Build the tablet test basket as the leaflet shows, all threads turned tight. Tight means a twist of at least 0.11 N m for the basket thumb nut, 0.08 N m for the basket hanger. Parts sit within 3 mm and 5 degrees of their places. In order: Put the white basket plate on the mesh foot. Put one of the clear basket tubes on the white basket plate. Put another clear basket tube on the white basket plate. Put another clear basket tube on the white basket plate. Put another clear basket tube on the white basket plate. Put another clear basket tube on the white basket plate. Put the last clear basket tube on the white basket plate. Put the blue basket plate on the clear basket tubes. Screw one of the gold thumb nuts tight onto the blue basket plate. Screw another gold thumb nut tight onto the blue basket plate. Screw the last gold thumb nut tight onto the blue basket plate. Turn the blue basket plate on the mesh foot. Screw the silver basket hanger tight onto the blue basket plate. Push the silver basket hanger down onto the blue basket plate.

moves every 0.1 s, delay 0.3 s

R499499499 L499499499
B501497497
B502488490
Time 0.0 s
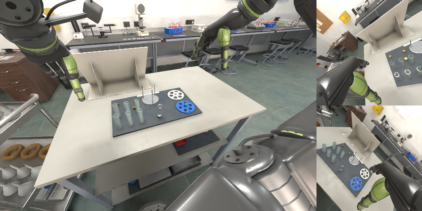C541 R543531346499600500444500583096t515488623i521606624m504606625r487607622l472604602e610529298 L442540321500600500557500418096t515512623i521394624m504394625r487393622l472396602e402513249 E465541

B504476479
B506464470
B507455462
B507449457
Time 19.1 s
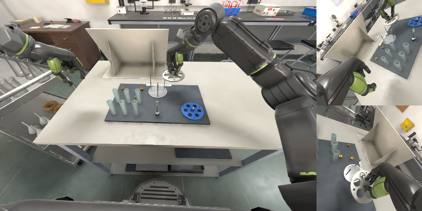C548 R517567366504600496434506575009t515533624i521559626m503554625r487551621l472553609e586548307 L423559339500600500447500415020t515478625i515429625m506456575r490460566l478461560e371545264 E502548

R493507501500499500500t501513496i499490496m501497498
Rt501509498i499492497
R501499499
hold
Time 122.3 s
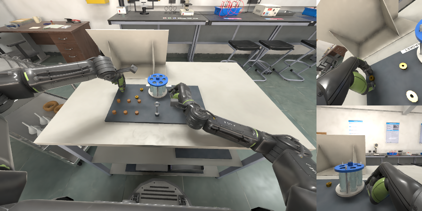C548 R517594361450559563534446577000t521544581i517547624m506543574r490541566l478539560e603591282 L451596373498600508517509402022t515472624i524435626m506435626r490460566l479461560e394543298 E502548

Lt500496500i500506500m500506500
Lt500501500i500506500m500500499
Lt500495498i500502499m500502498
Lt501489496i499502498m500504497r500500498l500500498
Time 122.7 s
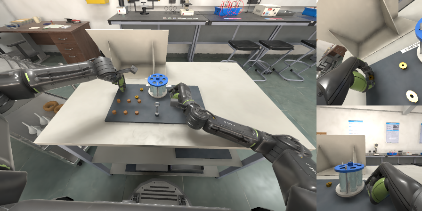C548 R517594361450559563534446577000t521544581i517547624m506543574r490541566l478539560e603591283 L450597373499600509517509402012t515467625i524440626m506440626r490460566l479461560e394543298 E502548

Lt502484495i499503498m500507498r500500497l501500497
Lt501489497m500506498r500500497
Li499505498r500500497l501499497
Li499506498r500500497
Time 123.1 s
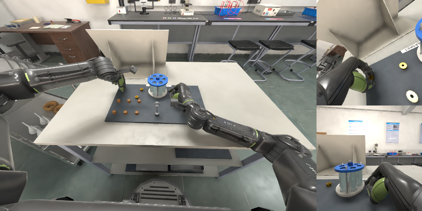C548 R517594361450559563534446577000t521544581i517547624m506543574r490541566l478539560e603591283 L450597373499600508517509402010t515466624i524442625m507440625r490460565l479461558e394543298 E502548

Lt501490497r500500497l500500498
Lt501489497r500500497l500500498
R500500499 L501495499500499500500l500500498
R496502501 L501477499500494500500t501488496r500499497l500499498
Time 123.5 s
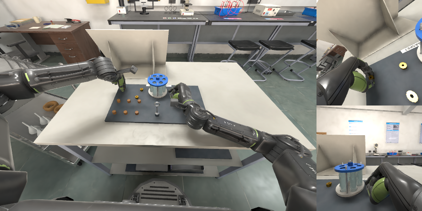C548 R517594361450559563534446577000t521544581i517547624m506543574r490541566l478539560e603591283 L450597373499600508517509402009t515466624i524442625m507441625r490460561l479460555e394543298 E502548

R491504503 L501457499500489500500m499507497l500499498
R488506504 L500448499500486500500t502487496i498506498e513474505
R489506504 L502448500500485500500t502487496i498507498r499499499l500499499e516473506
R491506503 L509455500500484501500t502486496e523476510
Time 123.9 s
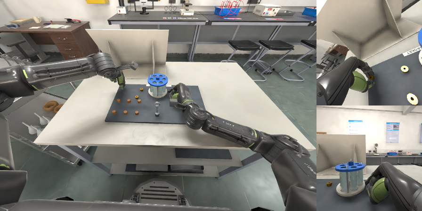C548 R515595362450559563534446577000t521544581i517547624m506543574r490541566l478539560e602592283 L451590373498600508522509403009t515465624i524442625m507441625r490459558l479460553e395542298 E502548

R494507503 L519467502500482501500r499499499e533480516
R496509502 L534482504500479500500m500507497r500499499e546484522
R498509502 L547494506500477500500e559489525
L553501506499476501500e569495524
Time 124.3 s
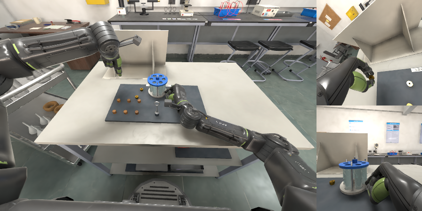C548 R512597364450559564534446577000t521544581i517547624m506543574r490541566l478539560e598594286 L453570374496600508544509411008t515465624i524442626m506441625r490458557l478458551e402531303 E502548

R500506501 L554502506499476501500e574499519
L555502506500476501500e578499511
L552502505500477501500e577502503
L538507503500483500500
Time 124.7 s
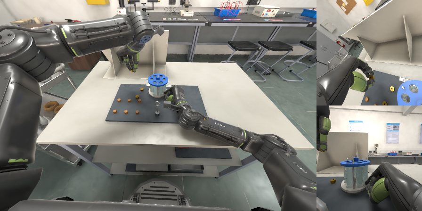C548 R512599364450558564534445576000t521544581i517548624m506543574r490541566l478539560e598595286 L472567375494600506572509431008t515465624i524442626m506441625r490458556l478458551e426526312 E502548

L522513503500491500500
L509511504
L504504504500499500500
hold
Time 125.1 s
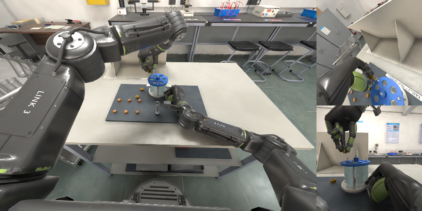C548 R511599364450558564534445576000t521544581i517548625m506543574r490541566l478539560e598595286 L490569375492600504589509454008t515465624i524442626m506441625r490458556l478458551e456528315 E502548

hold
Ri499500500
L501501503
L501502504
Ri500499499 L502503505
L502503506
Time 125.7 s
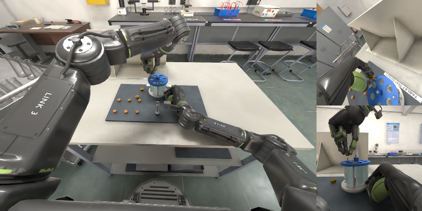C548 R511599364450558564534445576000t521544581i517549625m506543574r490541566l478539560e598595286 L491570376492600504589509456008t515465624i524442626m506441625r490458556l478458551e459530315 E502548

Ri500498499
Ri500497499
hold
hold
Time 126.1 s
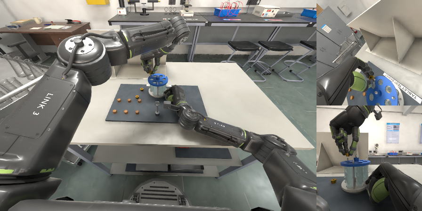C548 R511599364450558564534445576000t521544581i517550625m506543574r490541566l478539560e598595286 L491571377492600504589509456008t515465624i524442626m506441625r490458556l478458551e460530315 E502548

Ri500496499 L501503503
L500505503
Ri501494498
Ri500496499 L501503502
hold
L501502502
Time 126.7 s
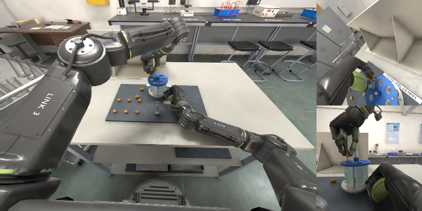C548 R511599364450558564534445576000t521544581i517549625m506543574r490541566l478539560e598595286 L491572377492600504589509456008t515465624i524442626m506441625r490458556l478458551e460531316 E502548

L502502502
hold
L502502503
L502503504
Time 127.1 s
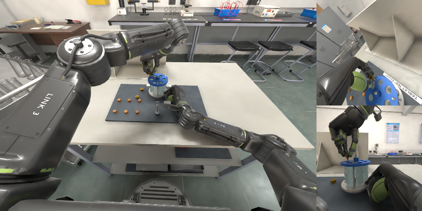C548 R511599365450558564534445576000t521544581i517548624m506543574r490541566l478539560e598595286 L491572377492600504589509456008t515465624i524442626m506441625r490458556l478458551e459531316 E502548

Ri500498499
L501503503i498508497m500506498
hold
Ri500498499
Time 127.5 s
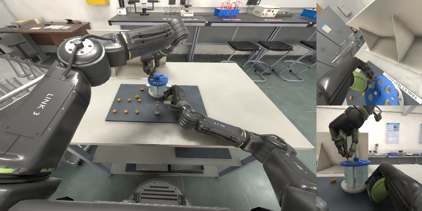C548 R511599365450558564534445576000t521544581i517548624m506543574r490541566l478539560e598595286 L491573377492600504589509456008t515465624i524442626m506441625r490458556l478458551e459531316 E502548

hold
hold
L502504503t502484495i499509497m499508497
L502506503500503500500t502484494
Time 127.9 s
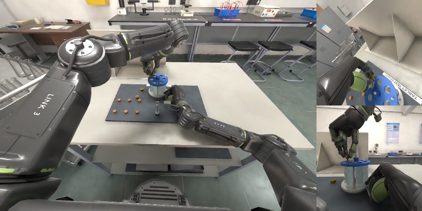C548 R511599365450558564534445576000t521544581i517547624m506543574r490541566l478539560e598595286 L491573377492600504589509456009t515465624i523442625m507441626r490458556l478458551e459531316 E502548

L501505503500519500500
L500502503499537500500t502484494e453489501
L500501502499547500500
Ri500499499 L500501502500551500500
L500501503500554499500e440502492
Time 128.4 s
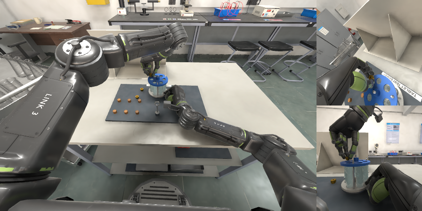C548 R511599365450558564534445576000t521544581i517547624m506543574r490541566l478539560e598595286 L491574377493600505584509446008t515465624i524442625m506441626r490458556l478458551e455531316 E502548

L500501503500554499500
L500501502500552499500
L500501503500549500500e462512489
Ri500500499 L500501503500546500500
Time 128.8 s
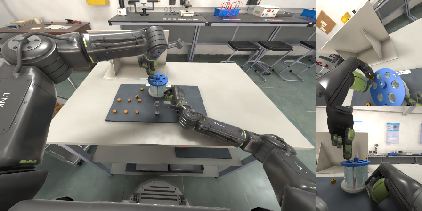C548 R511599365450558564534445576000t521544581i517547624m506543574r490541566l478539560e598596286 L491575377497600509526509404008t516465624i524443625m506442626r490458556l478458551e430529315 E502548

L500501503500543500500
L500501504500540499500
L501501504500540500500
L501501504500541500500e515525510
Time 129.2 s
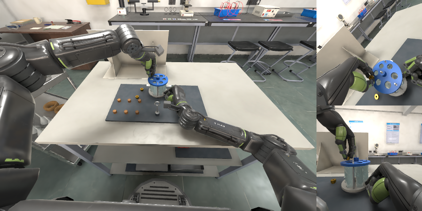C548 R511599364450558564534445576000t521544581i517547624m506543574r490541566l478539560e598595286 L491575377503600508455509411008t516465624i524442625m506442626r490458556l478458551e414535311 E502548

Ri500501500e500499501 L501501504500541500500t500488496i498507497m500504498e526529513
Re501498500 L501502504500539500500t500497499i499502499m500501499e535524514
Ri499502500 L502502504499537501500t500501500i500499500m500499500
Ri499502500 L501502503499533501500t500503500i500497500m500497500
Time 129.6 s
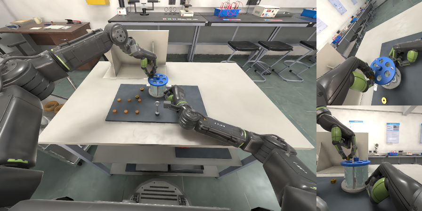C548 R512598365450558564534445576000t521544581i517547624m506543574r490541566l478539560e598595286 L491574377508600505413509452008t516465624i524442626m506442626r490458556l478458551e416544313 E502548

Ri499503500 L501502502500520500500t500505500i500494500m500494500r500500501
Ri499503500 Lt499505500i500494500m500494500r500502503l500500503
Ri499504501 Li500497500m500496500r500502506l500501504
L501501504500500501500t499501500m500499500r500501504l501502506
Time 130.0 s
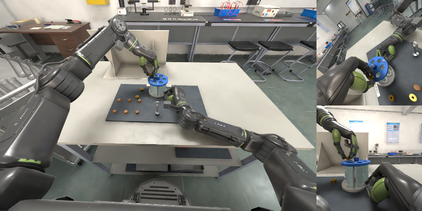C548 R511599364449558564534446577000t521544581i517548624m506543574r490541566l478539560e598595286 L490574377509600499400509503012t516467624i524440626m506440626r490458556l478458551e433549318 E502548

Ri499505501
Lt500499500r500500502l500500502
L501502503500496500500l500500502
Ri499505501 L501501504500483501500r500500502
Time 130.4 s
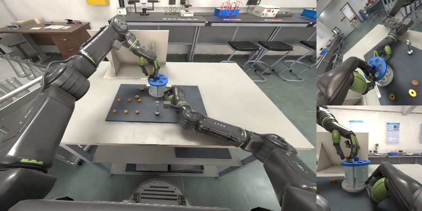C548 R511599364449558564534446577000t521544581i517549625m506543574r490541566l478539560e598595286 L490574377509600499401509509022t515472624i524435625m506434626r490459561l478460555e435548319 E502548

L502499504500469501500r500500502
L502499503500463500500r500500502
Ri498505501 L503501502500460499500r500500502l500501501e462497487
Ri498506501 L503503502499458499500
